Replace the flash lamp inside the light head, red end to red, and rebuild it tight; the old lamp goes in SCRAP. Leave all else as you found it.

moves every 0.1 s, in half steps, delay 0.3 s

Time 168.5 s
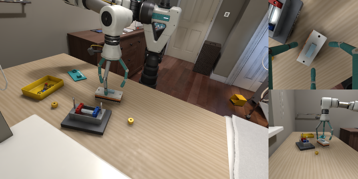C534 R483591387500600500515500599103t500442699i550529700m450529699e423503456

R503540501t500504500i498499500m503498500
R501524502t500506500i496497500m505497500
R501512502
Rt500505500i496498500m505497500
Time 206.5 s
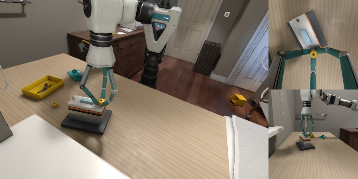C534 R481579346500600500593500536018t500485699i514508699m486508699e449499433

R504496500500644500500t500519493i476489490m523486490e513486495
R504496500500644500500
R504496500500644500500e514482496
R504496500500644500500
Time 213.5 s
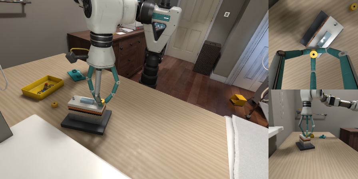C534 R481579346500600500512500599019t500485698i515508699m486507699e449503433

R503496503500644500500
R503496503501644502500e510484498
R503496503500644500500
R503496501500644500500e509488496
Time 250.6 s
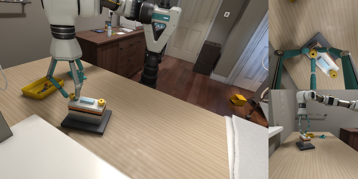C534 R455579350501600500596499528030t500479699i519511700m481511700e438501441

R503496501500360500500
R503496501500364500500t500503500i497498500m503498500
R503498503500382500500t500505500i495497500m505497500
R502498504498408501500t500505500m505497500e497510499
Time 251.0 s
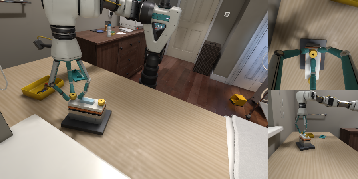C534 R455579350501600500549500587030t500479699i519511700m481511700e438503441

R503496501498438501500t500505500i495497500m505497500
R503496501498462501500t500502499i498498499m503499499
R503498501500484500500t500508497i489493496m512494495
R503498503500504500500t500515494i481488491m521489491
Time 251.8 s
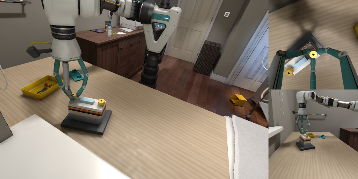C534 R455579350500600500481500598019t500485699i514508699m486507699e437504441

R503496503500632500500m523485489
R503496503500640500500e505492496
R503496501500642500500
R503496503500644500500i475488489e508488492
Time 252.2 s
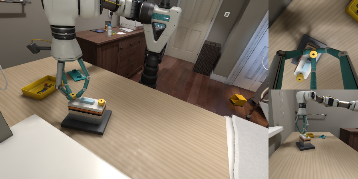C534 R455579350501600500528500596018t500485699i515507699m487508699e438503441

R503496503500644500500
R503496503502644499500
R503496503502644499500e508492494
R503496503502644499500
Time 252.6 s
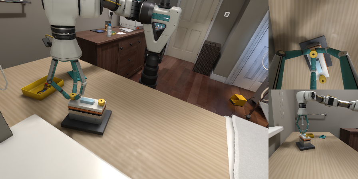C534 R455579350500600500588500548018t500485699i514508699m487508699e438502441

R503496503500646500500e508486494
R505496502500646500500
R505496502500644500500e509484496
R504496500500644500500
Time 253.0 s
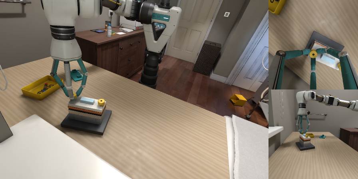C534 R454579350501600500596499470018t500485699i514508699m486508699e438500441

R503496501500644500500
R503496501500646500500e510488493
R503496501500644500500
R503496501500644500500e513482495
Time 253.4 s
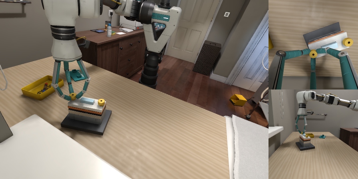C534 R455579350500600500545500411018t500485699i514508699m486507699e439497441

R503496501500644500500
R503496501500646500500
R504496500500646500500e514488492
R503496501500644500500
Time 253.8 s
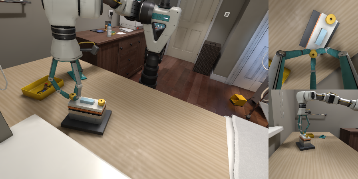C534 R455579350500600500468500405018t500485699i514508699m486507699e441494441

R503496501500644500500e517482493
R503496501500644500500
R503496501500644500500
R503496501500644500500e520478491
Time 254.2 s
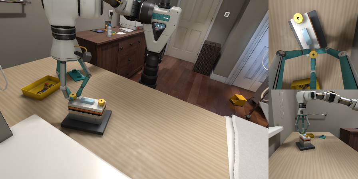C534 R455579350500600500410500457018t500485699i513508699m486508699e442491440

R503496501500644500500
R503496501500638500500
R503496501500600500500
R503496501500558500500
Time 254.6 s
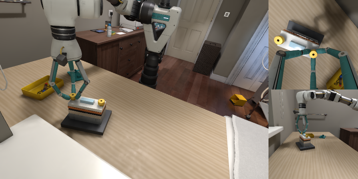C534 R455579350500600500406500535018t500485699i514508699m486508699e445488440

hold
hold
hold
hold
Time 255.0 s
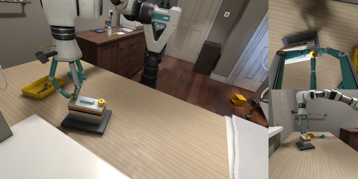C534 R455579350501600500437500577018t500485699i514508699m486508699e447484440

hold
R503496503500496500500t500509497i487493495m513493495
R503496503500490500500t500499500i500500501m500500501
R503496501500478500500i501500500m499500500e502508495
R503496501500460500500t500499500i501500500m499501500
R503496501498428501500t500498500i501501499m499501499
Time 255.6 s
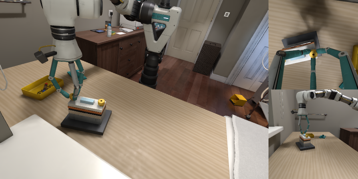C534 R455579350501600500438500578019t500485699i514509699m486508699e447484440

R502498504498398501500t500497500i502501500m498501500e487520501
R502498504498376501500t500498500m499501500
R503498503500366500500i501500500m499501500
R503498501500362500500i501500500m499501500e486530502
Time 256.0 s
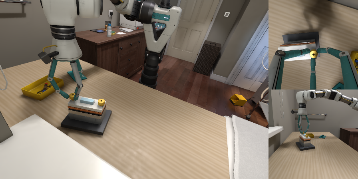C534 R455579349501600500423500564024t500483699i516510700m484509700e447485440

R503498501500360500500t500499501
R503498501498360501500i501500500e491526495
R503498501498360501500
R501496502498360501500t500499500
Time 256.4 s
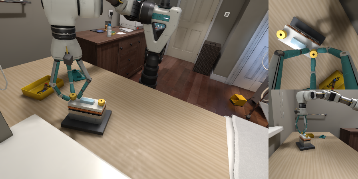C534 R455579350501600500400501499027t500480699i517511700m482510700e444489440

R502498504500358500500e493524499
R503498503500358500500
R504496500500358500500
R503498501500360500500e498524494
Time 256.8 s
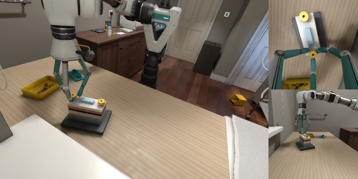C534 R455579350500600500429500429029t500479700i518511700m482510700e441492441

R501496502498360501500
R503498501498360501500
R503496503498360501500e496522495
R503498503501360502500
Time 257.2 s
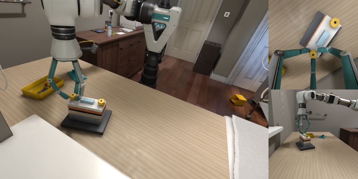C534 R455579350501600500500500400029t500479700i518511700m482510700e440495441

R503496501499360503500e500514496
R503498501500358500500
R503498501500358500500
R503498501500358500500e499518498
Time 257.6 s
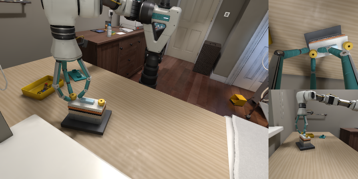C534 R455579350501600500570499429029t500479700i518511700m482510700e439498441

R503498501498360501500
R503498503498360501500e497512499
R503496503498360501500
R503496501500360500500
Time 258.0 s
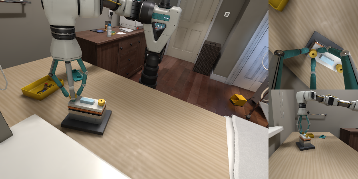C534 R455579350501600500600499499029t500479700i518511700m482510700e438501441

R503496501500360500500e504512494
R503498501500360500500
R503498501498362501500t500503500i497498500m503498500
R503498503498382501500t500506500i495497500m505497500e499510498
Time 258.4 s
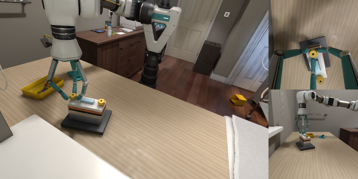C534 R455579350500600500572500569029t500479700i518511700m482510700e438503441

R501498502498408501500m505497500
R503496501500438500500t500506500i499500500m505497500
R503496501500462500500t500507497i491494496m510496496
R503498501500484500500t500513494i482488492m519491492
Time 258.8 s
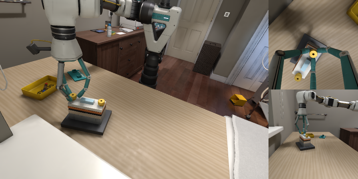C534 R455579350501600500506500600024t500482700i516509700m484509700e438504441

R503498503500504500500t500513495m519491492
R503496503500530500500
R503496503500554500500m519492492
R503496501500586500500t500513496i482489493e504496498
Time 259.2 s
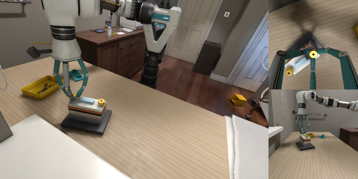C534 R455579350501600500478500598019t500484699i514509699m486507700e438505441

R501496502501614502500t500514495i480490492m518490492
R501496502501632502500e507488497
R501496502501640502500i479490492m519489492
R502496504500644500500t500515495i478490492
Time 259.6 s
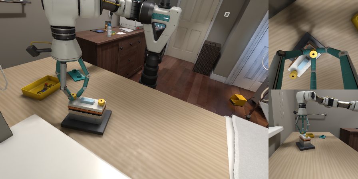C534 R455579350501600500503500600019t500484699i515507699m487508699e437504441

R503496503500644500500m520488491e506490498
R503496503500644500500t500517494i476488490m523487490
R503496503500644500500t500518494i475487490m524487490
R503496503500644500500e507490495
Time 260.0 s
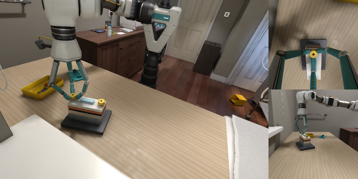C534 R455579350500600500570500571019t500485699i514508699m487508699e438503441

R503496503500644500500
R503496503500644500500e508486494
R505496502500644500500
R505496502500644500500e510486493
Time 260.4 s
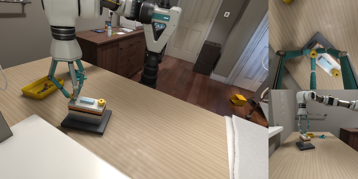C534 R454579350500600500600500500018t500485699i514508699m487507699e438501441

R505496502500646500500
R504496500500646500500
R503496501500646500500e510490493
R503496501500644500500
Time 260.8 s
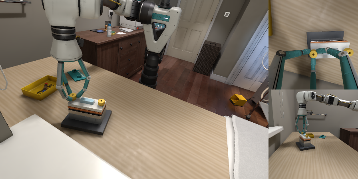C534 R454579350500600500570500428018t500485699i514508699m486507699e439498441

R503496501500644500500e515480494
R503496501500644500500
R504496500500644500500
R504496500500644500500e515484494
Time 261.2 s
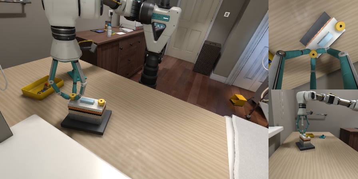C534 R454579350500600500497500400018t500485699i514508699m486507699e440496441

R503496501500644500500m525487489
R503496501500646500500
R503496501500646500500e517482493
R503496501500646500500
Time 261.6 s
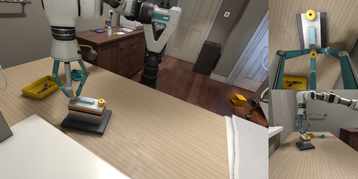C534 R455579350500600500426500432018t500485699i514508699m486507699e442492440

R503496501500644500500
R503496501500644500500e518482492
R503496501500636500500
R503496501501600502500
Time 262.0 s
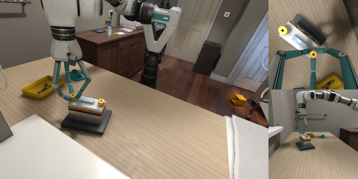C534 R455579350500600500400500506018t500485699i514508699m486508699e444488440

hold
R501496502500524500500
hold
hold
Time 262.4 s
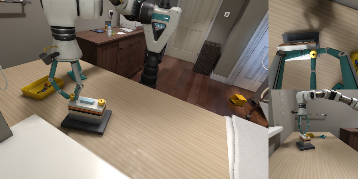C534 R455579350501600500430500572018t500485699i514508699m487508699e447485440

hold
R503496501500496500500t500508497i487493495m513493495
R503496501500490500500t500501500i500500501m501500500
R503496501498478501500t500499500i501500500m499501500
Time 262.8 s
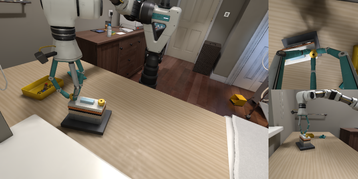C534 R455579350501600500438500579018t500485699i514508699m487508699e447485440

R503496503498462501500t500499500i501501500m499501500
R503496503500428500500t500498499i502500499m499501499e491514499
R503498503500396500500t500497500i502501500m499501500
R503498501500374500500i502501500e488528498
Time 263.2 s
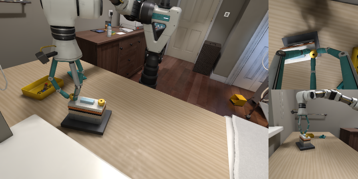C534 R455579350501600500433500574022t500483699i515510700m484509700e447485440

R501500502500364500500t500499500m499501500
R501496502498360501500m499501500e488528497
R503498501498358501500t500499501
R503496503498358501500e490522498
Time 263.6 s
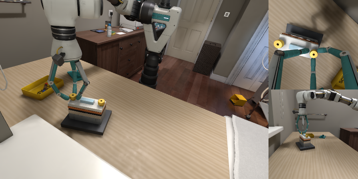C534 R455579350501600500404501527027t500480699i517511700m483510700e445487440

R503498501500358500500m499500500
R503498501500358500500t500499500
R503498501500358500500e494528496
R503496501498358501500
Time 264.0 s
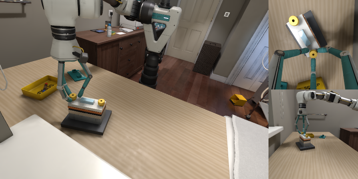C534 R455579350500600500413500451029t500479700i518511700m482510700e442491441

R503496503498358501500e494522496
R503498503498358501500
R503498501500358500500e498520496
R503498501500358500500i501500500
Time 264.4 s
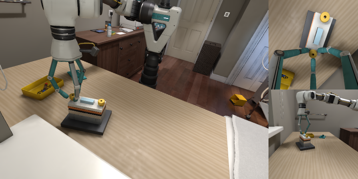C534 R455579350501600500473500404030t500479700i518511700m482510700e441494441

R501496502501358502500
R503496503498358501500e497516497
R501498502498358501500
R503498503500358500500
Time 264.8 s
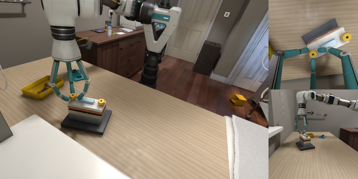C534 R455579350501600500549500413030t500478700i518511700m482510700e439497441

R503498503500356500500e500518496
R503498501498356501500
R503496501498358501500
R503498503498358501500e500512496
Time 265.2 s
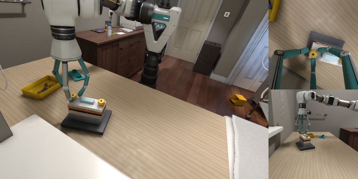C534 R455579350501600500596499473030t500478700i519511700m482510700e438500441

R503498501501362502500t500503500i497498500m503499500
R503496501501382502500t500505500i495497500m505498500
R503496501500408500500t500505500m505498500
R503498501498438501500t500505500i495497500m504497500
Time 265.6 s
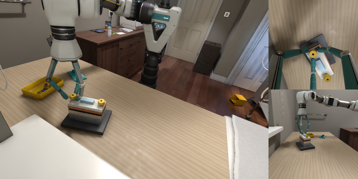C534 R455579350501600500587499550030t500479700i519511700m482510700e438502441

R503498501498462501500t500504498i495497498m505497498
R503498503500484500500t500511496i486491494m514492494
R503498501500504500500t500517493i478485490m523488490
R503496501500528500500t500519493i476484489m525487489e505496496
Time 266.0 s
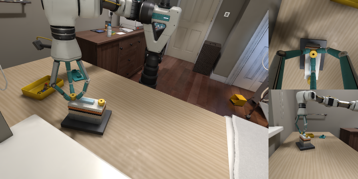C534 R455579350500600500552500585022t500483700i515509700m485508700e438503441

R503496501500554500500
R503496503500584500500
R503496503500608500500i475486489m522486490e505494496
R503496503500624500500i474488489m521485490
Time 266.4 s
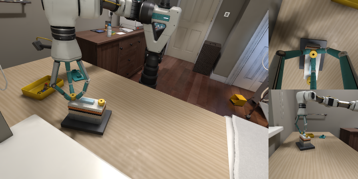C534 R455579350500600500556500583019t500484699i514508699m487508699e438503441

R503496503500630500500e507490495
R503496503500632500500
R503496503500632500500
R503496503500634500500e507490495
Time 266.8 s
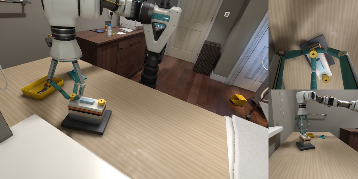C534 R455579350500600500592500539018t500484699i514507699m488509699e438502441

R503496503500632500500
R503496503500624500500
R503496503500612500500e507492495
R503496503500596500500
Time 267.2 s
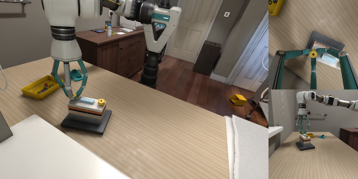C534 R455579350500600500594500467018t500484699i514508699m487508699e438500441

R504496500500578500500
R504496500500550500500
hold
R503496503500510500500
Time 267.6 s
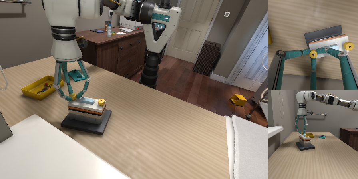C534 R454579350500600500558500419018t500485698i514508699m487508699e439498441

hold
hold
hold
R504496500500520500500t500515495i477489490m520486491
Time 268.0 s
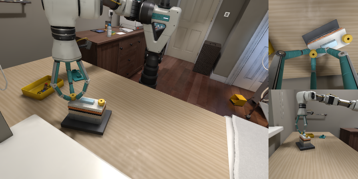C534 R454579350500600500544500410018t500484698i514508699m487508699e439498441

R504496500500542500500t500514495i479490491m518487492e508494494
R504496500500570500500t500513496i480491492m517488493
R503496503500594500500m516489493
R503496503500608500500t500513496i482492493e508490494
R503496503500614500500t500512496m516490493
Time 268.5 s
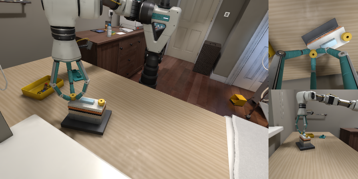C534 R455579350500600500536500407019t500484699i514508699m487508699e439497441

R503496501500618500500m516490494
R503496501500618500500t500512497i483491494e512488493
R503496501500618500500t500511497
R503496501500618500500m515490494
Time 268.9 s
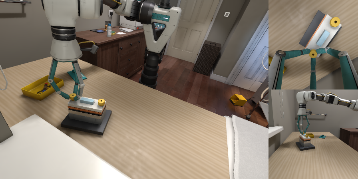C534 R455579350500600500483500402019t500484699i513508699m486508699e440495441

R503496501500620500500e512490493
R503496501500620500500
R505496502500618500500e513486495
R503496501500616500500
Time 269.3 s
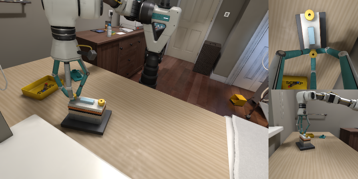C534 R455579350500600500426500433019t500484699i514508699m486508699e441492441

R503496501500602500500
R503496501500582500500i482493493e512492493
R503496501500552500500
R503496501500528500500i481495493m512487494
